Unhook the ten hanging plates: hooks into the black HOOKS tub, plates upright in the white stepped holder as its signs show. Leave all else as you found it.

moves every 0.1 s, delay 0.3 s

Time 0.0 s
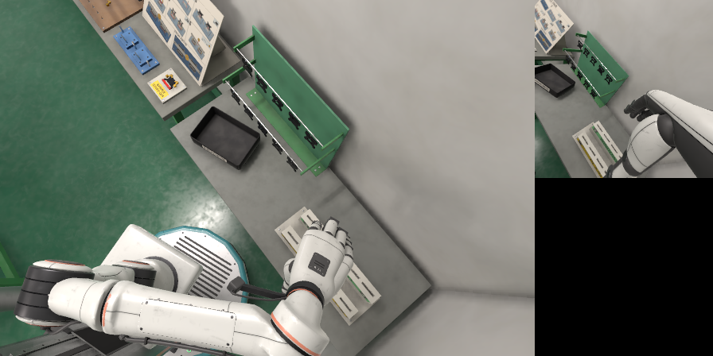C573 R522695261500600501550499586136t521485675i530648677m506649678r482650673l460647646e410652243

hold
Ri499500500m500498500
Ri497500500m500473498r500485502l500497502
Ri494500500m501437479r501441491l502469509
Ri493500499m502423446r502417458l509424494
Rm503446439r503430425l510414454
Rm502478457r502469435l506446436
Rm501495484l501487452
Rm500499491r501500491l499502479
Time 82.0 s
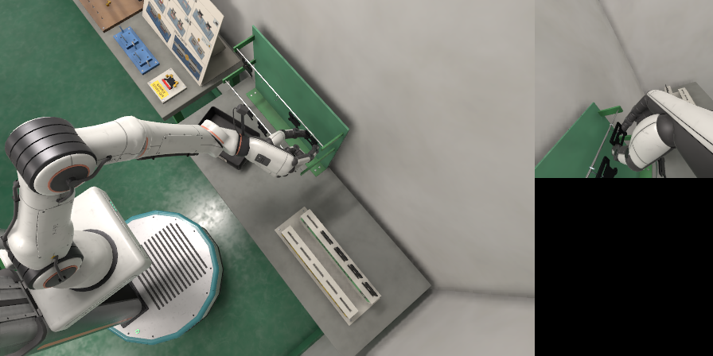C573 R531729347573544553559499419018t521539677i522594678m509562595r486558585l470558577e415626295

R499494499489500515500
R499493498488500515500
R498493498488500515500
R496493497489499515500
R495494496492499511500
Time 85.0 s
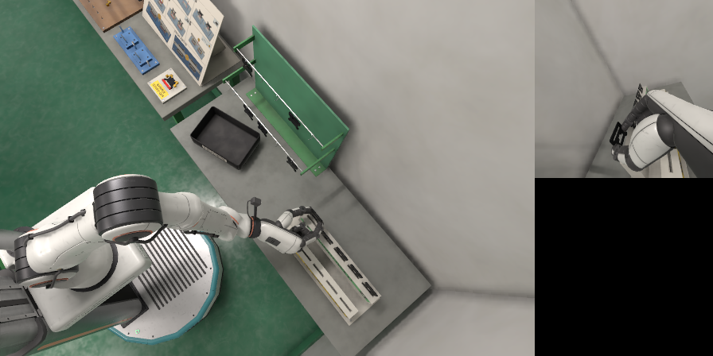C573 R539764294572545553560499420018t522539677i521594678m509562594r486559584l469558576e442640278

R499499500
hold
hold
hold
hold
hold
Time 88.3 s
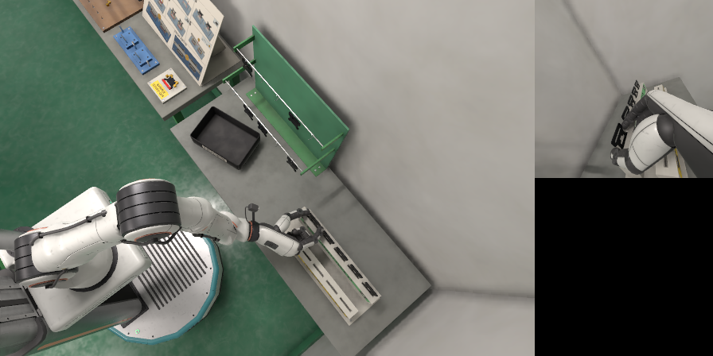C573 R539771293573543553559498420028t521532677i521601678m509562601r486558591l469557583e448649278

R480496493m500500502
R479494501
R477491517
R475488532
R474485541
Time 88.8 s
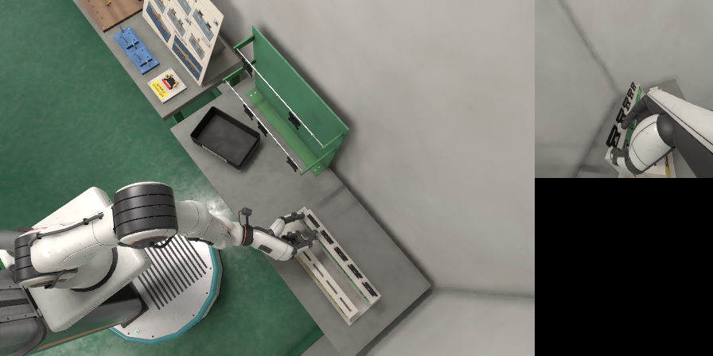C573 R533770290573543553559498419028t521532677i521601678m509562605r486557593l470556585e447647277

R473484543
R473484544
R473484545
R472484545
R473484544
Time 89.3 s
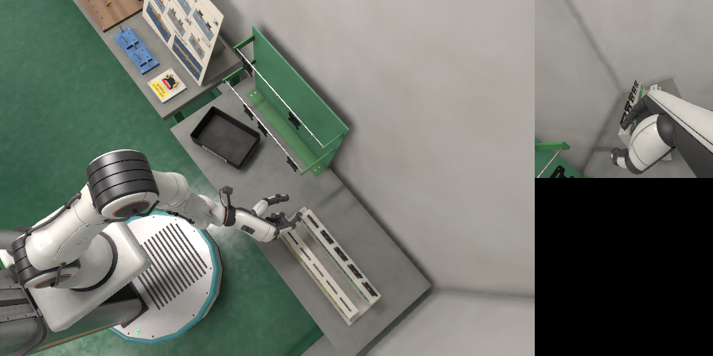C573 R519763306573543553559498419028t521532677i521601678m509561605r486557593l470556585e436640290

R474483545500499500500
R475483546
R475483547
R476483546
R478483547
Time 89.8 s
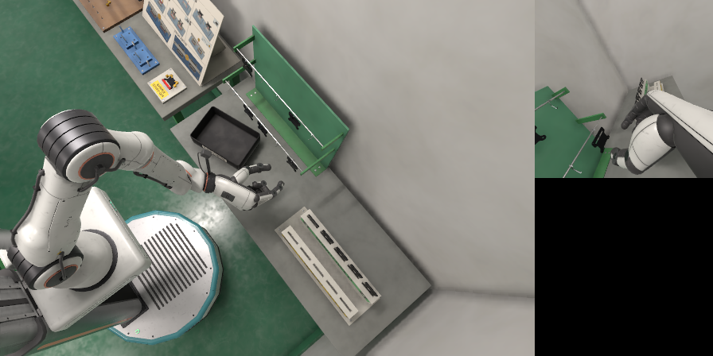C573 R504755329574543552559498419028t521532677i521601678m509561605r486557593l470556585e419633304

R480483547500499500500
R480482548
R481482547
R482482548
R483482548
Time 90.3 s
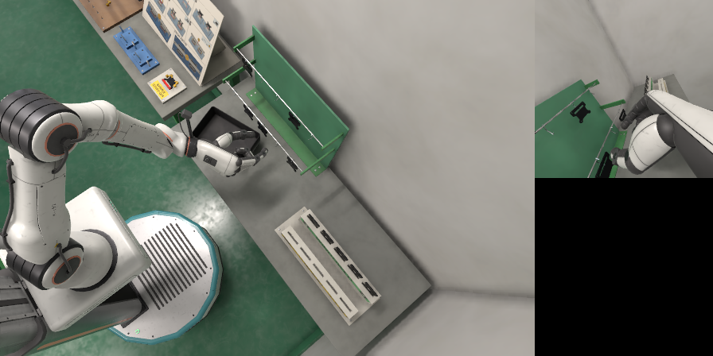C573 R491746355573543552559498419028t521532677i521601678m509561605r486557593l470556585e403630311

R485482548
R486481548
R488483545500500500500
R489483542
R492487533
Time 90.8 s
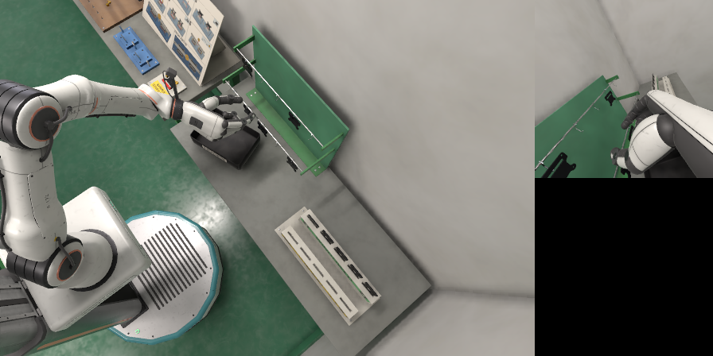C573 R481737381573544552559498419028t521532677i521601678m509561605r486557593l470556585e394631316

R495491520
R498495509
R499497502
hold
hold
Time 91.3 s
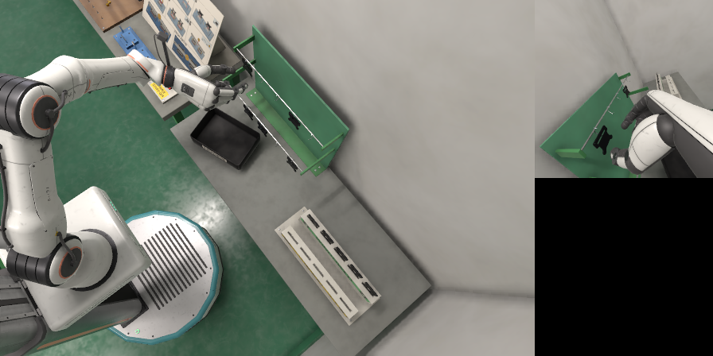C573 R476730401574544551558498419028t521532677i521601678m509561605r486557593l470556585e390635322

hold
hold
hold
hold
hold
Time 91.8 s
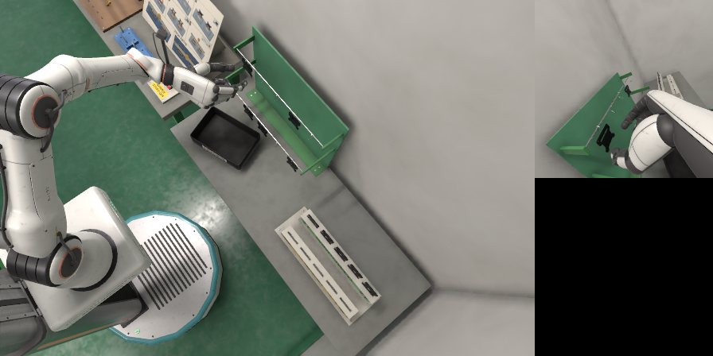C573 R475729402573544552559498419028t521532677i521601678m509561605r486557593l470556585e390635322

R501499498
hold
hold
hold
hold
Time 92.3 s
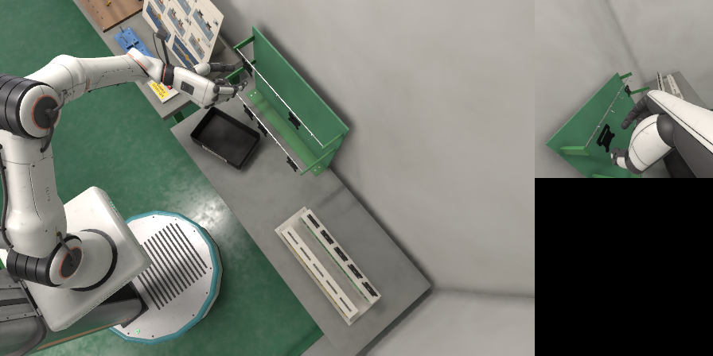C573 R476729402573544552559498419028t521532677i521601678m509561605r486557593l470556585e390635322

hold
hold
hold
R504498503
R508497508501499500500
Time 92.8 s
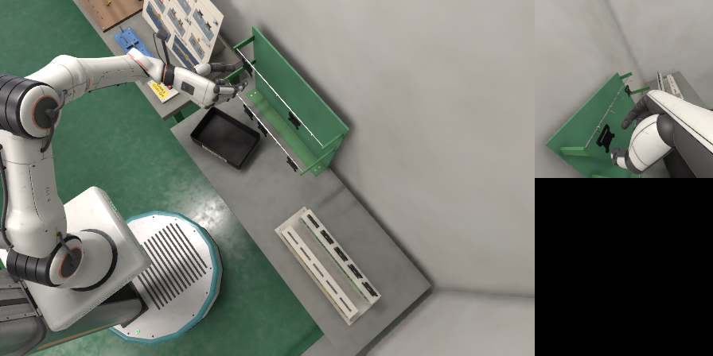C573 R476729402573544552559498419028t521532677i521601678m509561605r486557593l470556585e390635322

R511498510
R512499509
R511498507
R509498505
R505499502
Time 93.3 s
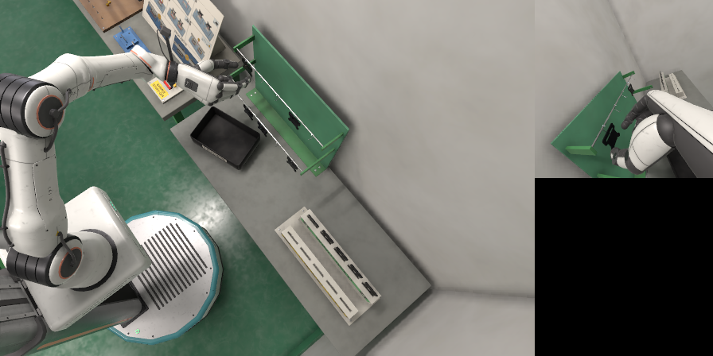C573 R479729405573544553559498420028t521532677i521601678m509561605r486557593l470556585e392637323

hold
hold
Rt500503500i500496500
Rt500505500i500494500
Rt500505500i500494500
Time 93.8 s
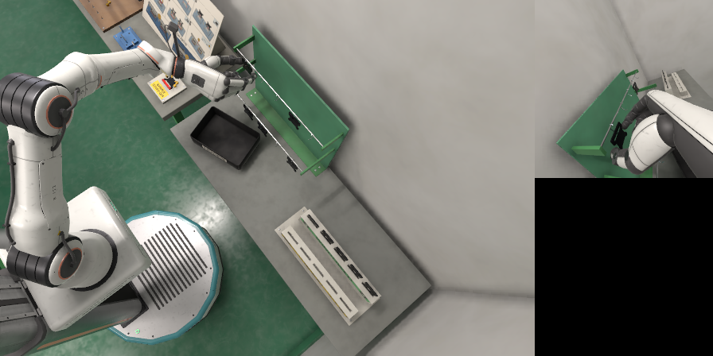C573 R483729408573544553559498419028t521532677i521601678m509561605r486557593l470556585e394639325

Rt500505500i500493500
Rt500504500i500493500
Rt499500500i500498499
Rt500504499i500495498m500500498r500500499l500500498
Rt500505498m500499495r500500496l500500496
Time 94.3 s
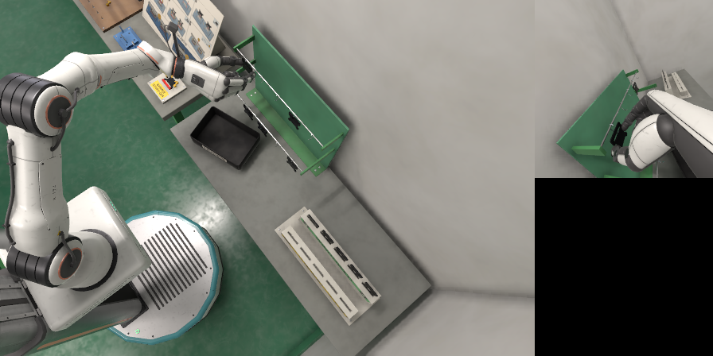C573 R483729408573544553559498420020t522537677i522595679m509561605r486557593l470556585e394639325

Rt501507498i501495499r500500496l501500496
Ri501495499m500500495r500500496l501501496
Rt500505499m500500495r500500496l501501496
Rr500501496
Rm500501496l500501497
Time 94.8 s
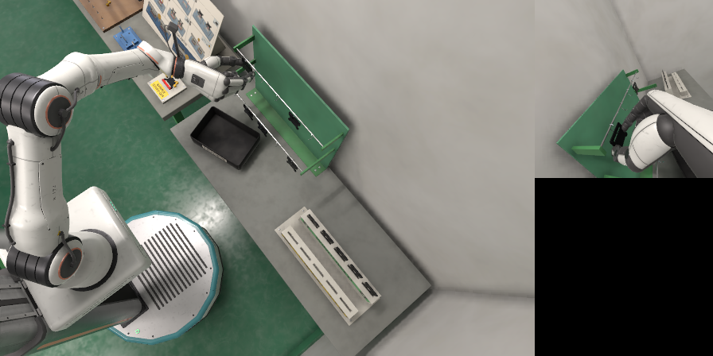C573 R483729408573544553559498420018t521538676i521593678m509561601r486557590l470556581e394639325

Rr500502498
hold
hold
hold
hold
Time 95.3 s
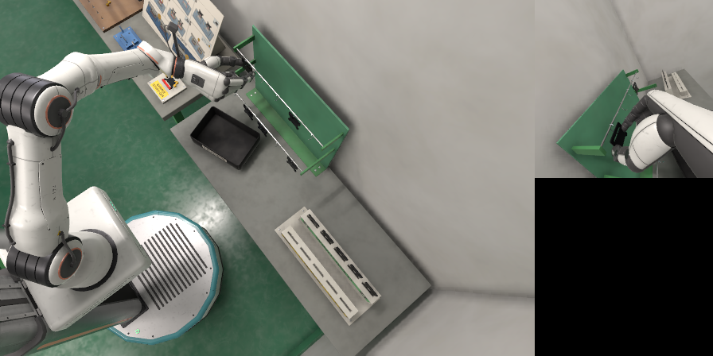C573 R483729408573544553559498420018t521538676i522593678m509562595r486558585l470557576e394639325

hold
hold
hold
R500496499496500507500
R500494499491500513500
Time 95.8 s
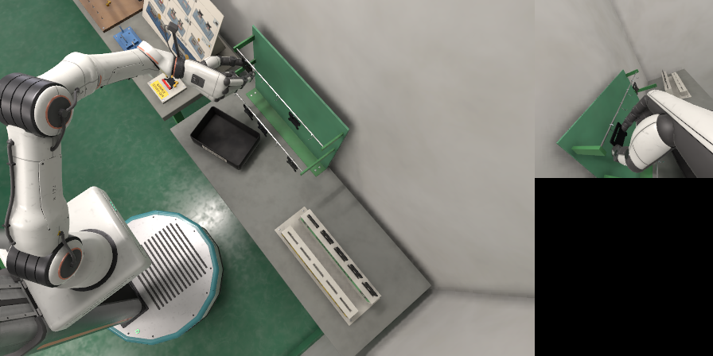C573 R483729408573544553559498420019t521538676i522593678m509562595r486559584l470557576e394639325

R500493499488500516500
R499495498488500516500
R499493497489500515500
R498493496489500514500
R496493496492500511500t501505499i500495499r499501499
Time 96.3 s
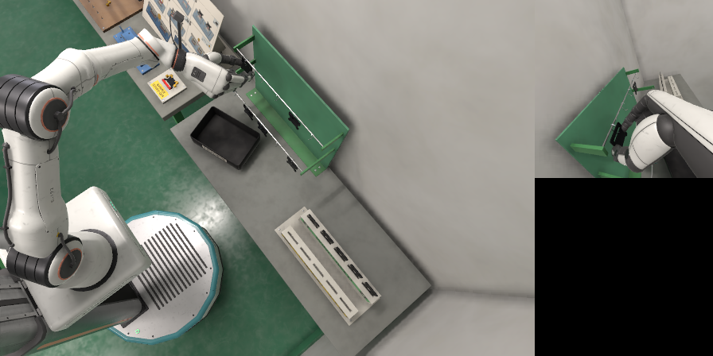C573 R482728408565560547560498420018t521538676i522593678m509562595r486559584l470557576e394636322

R496494495495500507500
R496493495497500504500
R496491496
R497491497
R497491496
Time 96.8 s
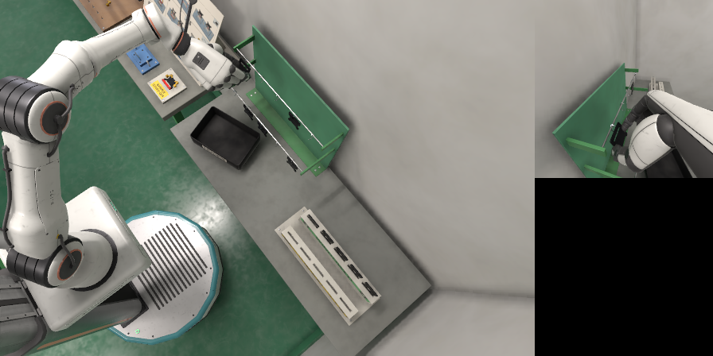C573 R480727406549580535560498420019t521538676i521593678m509562595r486559584l470558576e395634320

R495490494
R492490491
R490492483
R491496474501500499500
R502504463502500498500
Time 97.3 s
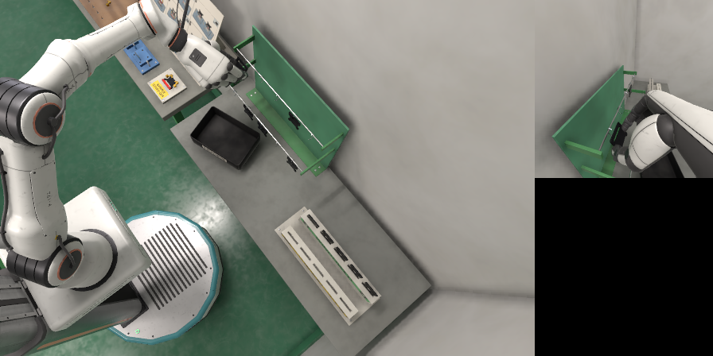C573 R478722404548581534560498420019t522538676i521593678m509562595r486559584l469558576e394631317

R515511456502500497500
R523515453502501498500
R523515453502501498500
R522513454502500497500
R522513453502500497500
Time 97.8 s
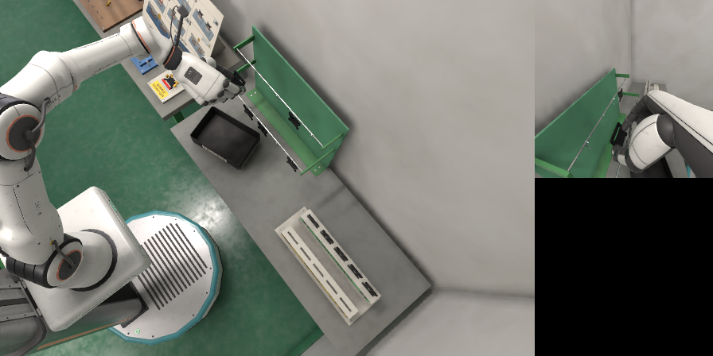C573 R478723389550579536560498420019t522538676i521593678m509562595r486559584l469558576e392623307

R522514453502501497500
R522514453502501497500
R522514454501501497500
R523514453501501497500
R523514453502501497500
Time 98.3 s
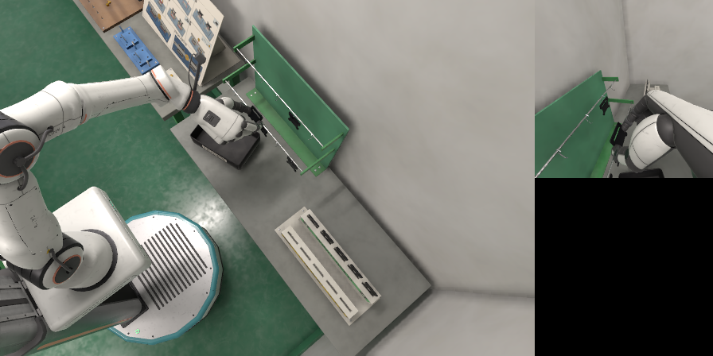C573 R491731364554574540560499420018t522538676i521593678m509562595r486559584l469558576e396618297

R523514453502501496500
R523514453502501496500
R523514453502501497500
R523514453502501497500
R523514453502501496500
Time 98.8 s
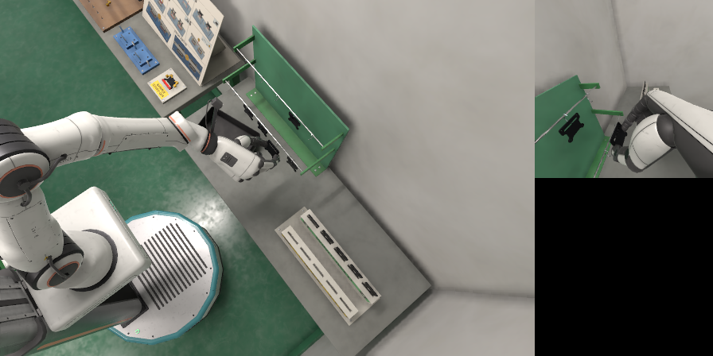C573 R504739340558570542560499420018t522538676i521593678m509562595r486559584l469558576e402618290

R523515453502501496500
R523514454502501496500
R523514454502501497500
R524514453502501497500
R524514454502501496500
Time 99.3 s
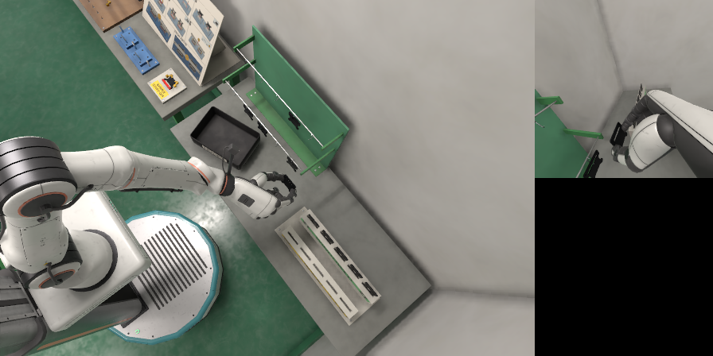C573 R518748315561565545560499420018t522538676i521593678m509562595r486559584l469558576e414620284

R523514454502501496500
R523514454502501496500
R524514453502502496500
R524514453502502496500
R524513454502501496500
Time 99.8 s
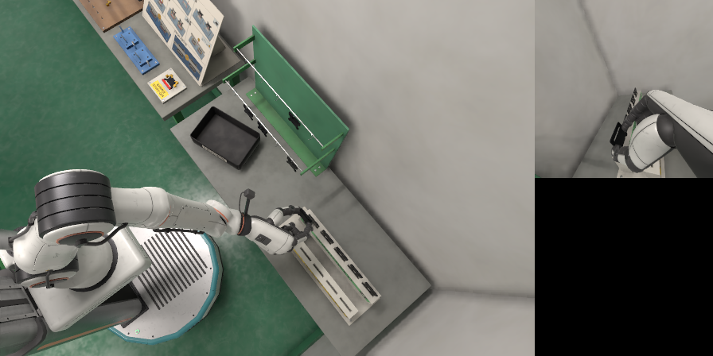C573 R531756291564559548560499420018t522538676i521593678m509562595r486559584l469558576e429627274

R524514453502501496500
R523514454502501497500
R523514454502501497500
R524513454502501496500
R524514454502501496500
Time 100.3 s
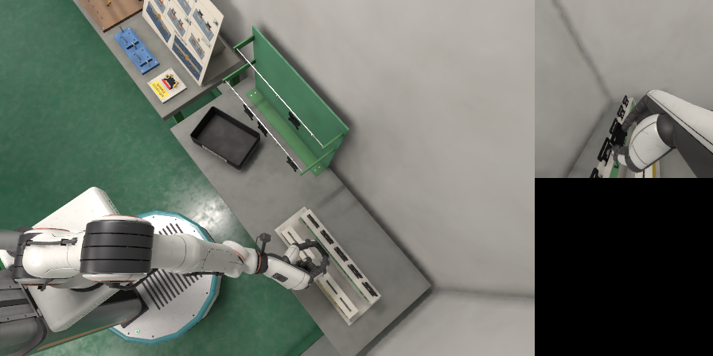C573 R544764266568553550560500420018t522538676i521593678m509562595r486559584l469558576e442638259

R524514453501501496500
R522513456501501497500
R520511460501501497500
R516508469501501497500
R511505478
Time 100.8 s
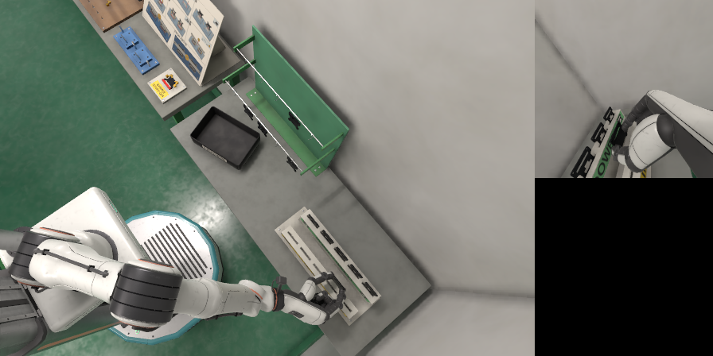C573 R557772241571547553560500420018t522538676i521593678m509562595r486559584l469558576e450653242

R506501489
hold
R500498500500501499500
hold
hold
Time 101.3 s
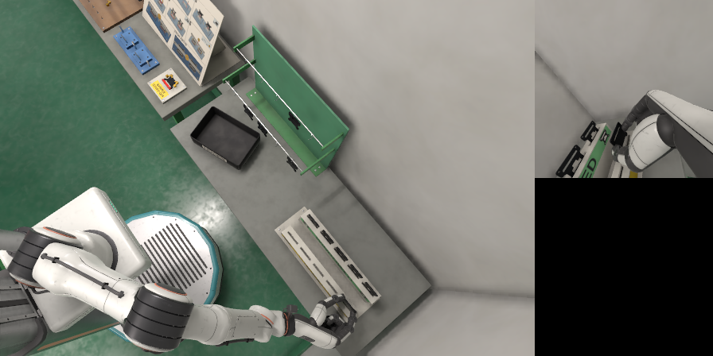C573 R565777226572544554560500420018t522538676i521593678m509562595r486559584l469558576e452662233

hold
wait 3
R499499502
hold
hold
hold
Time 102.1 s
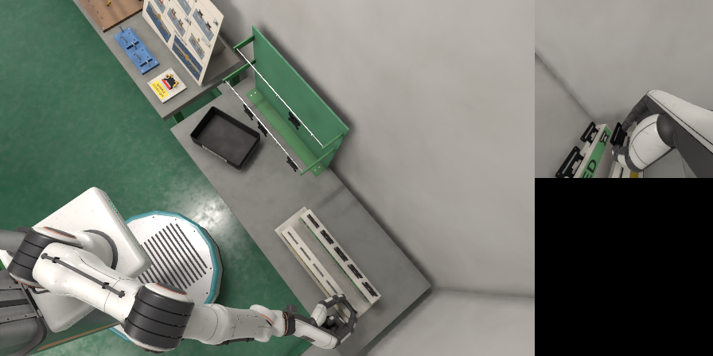C573 R565777226573543553559499419018t522538676i521593678m509562595r486559584l469558576e453663233

R499504500499500499500
R499509501498500499500
R498510501
R499507501t500504499i501496499
R499504500500500499500t500501500i500499500
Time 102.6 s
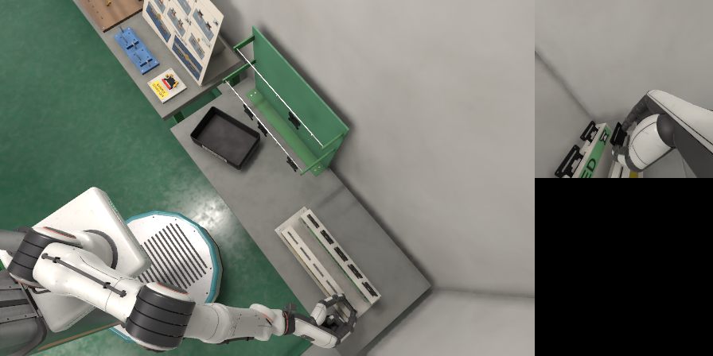C573 R565778227573543553559498419018t522538676i521593678m509562595r486559584l469558576e453663233

Rt500499500i500501500
Rt500499500i500501500
Rt500498500i500502500
Rt500497500i500502500
Rt500496500i500506500m500500502r500499502l500500501
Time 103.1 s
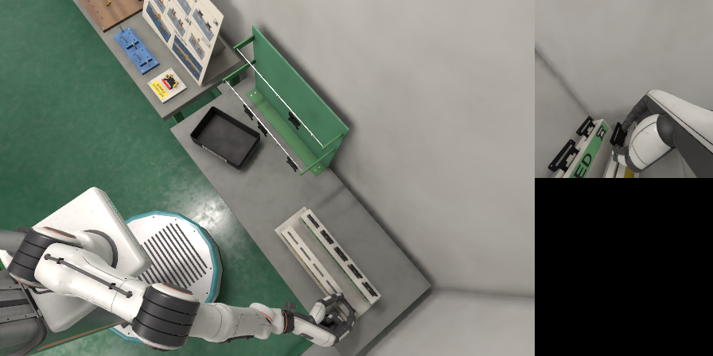C573 R565782227573543552559497419020t521537676i521594678m509562595r486559584l469558576e454667233

Ri500505500m500498505r500499503l500499502
Rt500498500m500500507r500501505
Rm499500507r500501505l500500502
Rm500500503l501500502
Rm500500503r500500503l501500502
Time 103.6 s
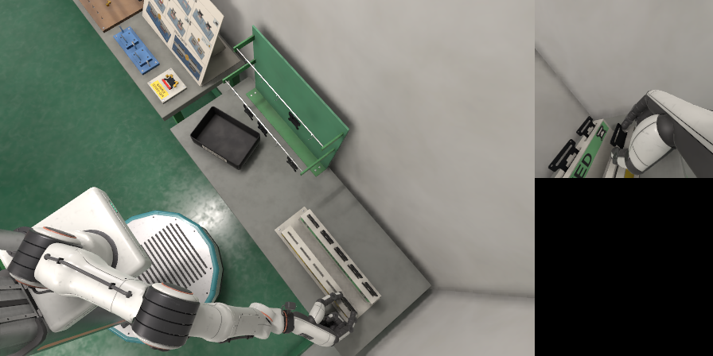C573 R565782227573543552559497419027t521533676i522600678m509561598r486558586l469557577e454667233

Rm500501503r500499502l500500502
Rl500500502
Rr500499501l500500502
R498498499r500499501l501500502
R492498494r500499501l501500502
R484498490r500499501
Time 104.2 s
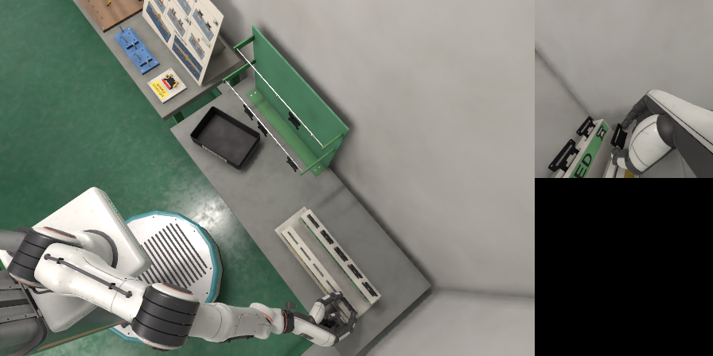C573 R565782227573543552559497419028t521532676i522601678m509562605r486559592l469557581e454667233

R479497493r500499501l500499501
R478495502l500499501
R478493517
R477493533
R476492543
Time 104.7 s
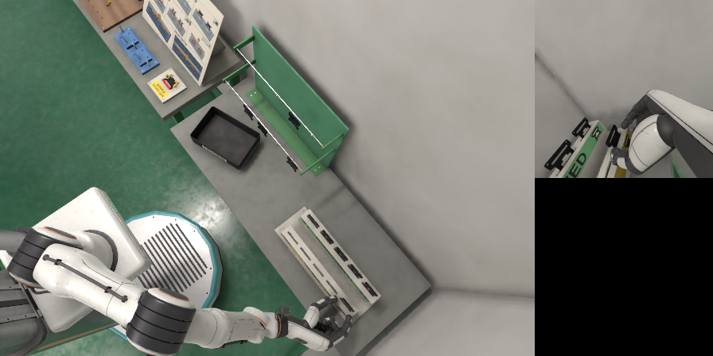C573 R559781224574543552559497419028t521532676i522601678m509562605r486557593l470556583e452665230

R474491546
R474491546
R473491546
R473491547
R473491547
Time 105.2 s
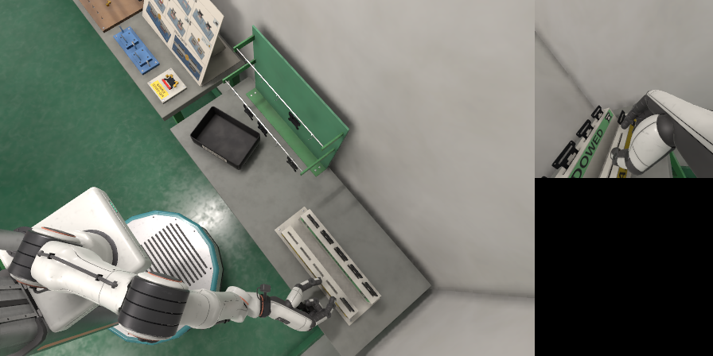C573 R546777240574544552558497419028t521532676i522601678m509562605r486557594l469556584e451656239

R474491546
R473491546501499500500
R473492547
R474492547
R475492547
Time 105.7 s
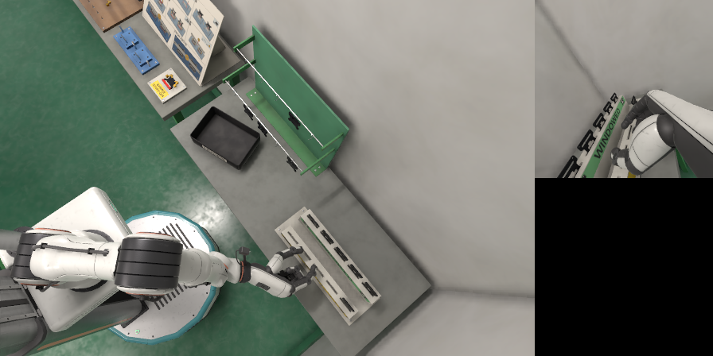C573 R531773264574544551558497419028t521532676i522601678m509562605r486557594l469556584e450649257

R474491548
R475492547
R475493547500499500500
R476493547
R475493548
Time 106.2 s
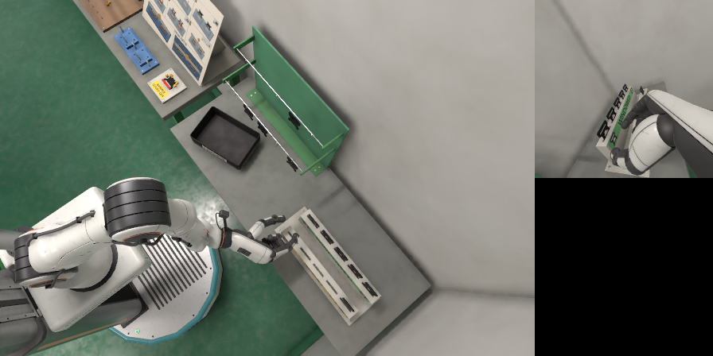C573 R517768289574544552559498419028t521532676i522601678m509562605r486557594l469556584e443644280

R477493547
R477493548
R478494548
R478494548
R478494548
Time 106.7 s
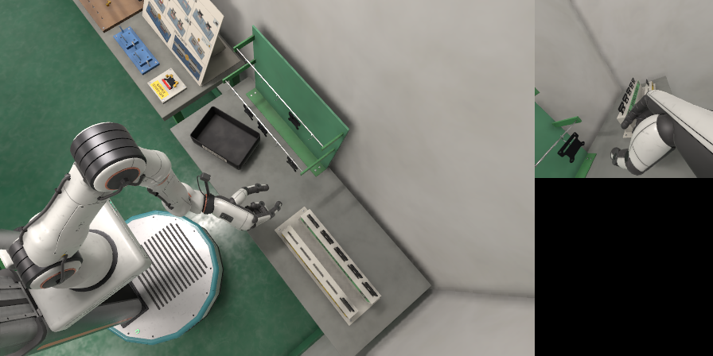C573 R503765315573544552559498419028t521532676i522601678m509562605r486557594l469556584e429640302

R479494547
R480494548
R480495548
R480496547
R481495548
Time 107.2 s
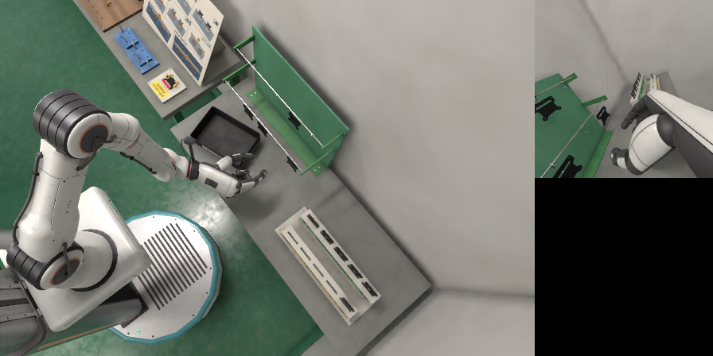C573 R491762341574544552558498419028t521532676i522601678m509562605r486557594l469556584e412639317

R482495546
R484496541
R488497532
R492498521
R496498510
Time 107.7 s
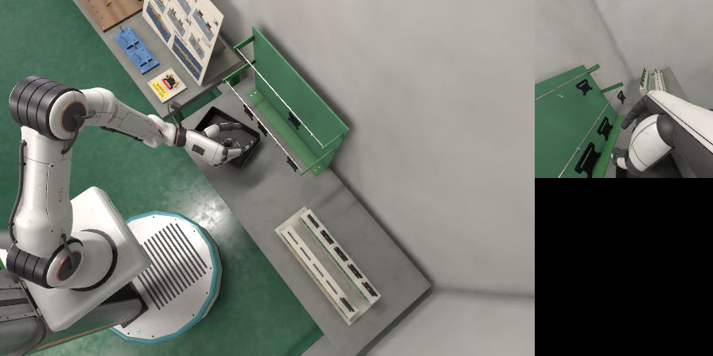C573 R479760368573544552559498419028t521532676i522601678m509562605r486557594l469556584e399641325

hold
hold
hold
hold
hold
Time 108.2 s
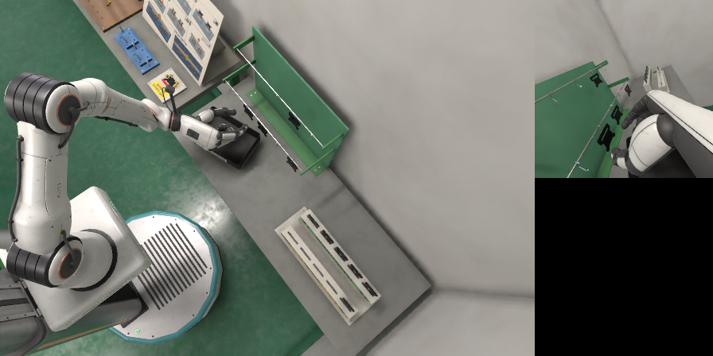C573 R475759378573544552559498419028t521532676i522601678m509562605r486557594l469556584e395643328

hold
hold
hold
R500499498
R500499497
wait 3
R505499503
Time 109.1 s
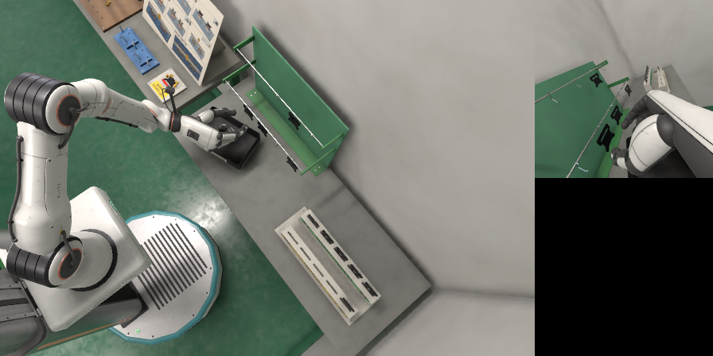C573 R475759378573544553559498419028t521532676i522601678m509562605r486557594l469556584e395643328

R511499507
R513499509501500501500
R513499509
R511499508
R509499506
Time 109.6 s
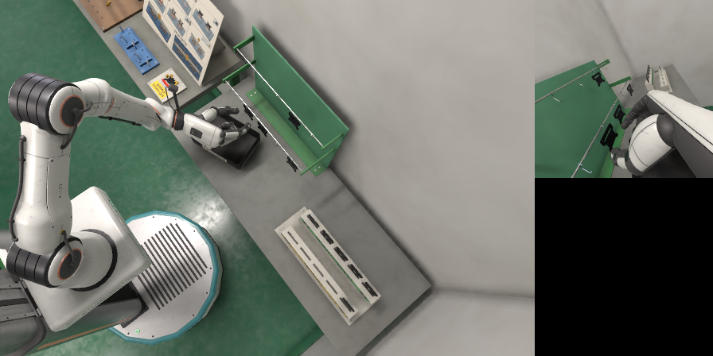C573 R478759380573544553559498419028t521532676i522601678m509562605r486557594l469556584e396644328

R505498502
hold
hold
R500499499t500502501i499496500
Rt500504501i499494500
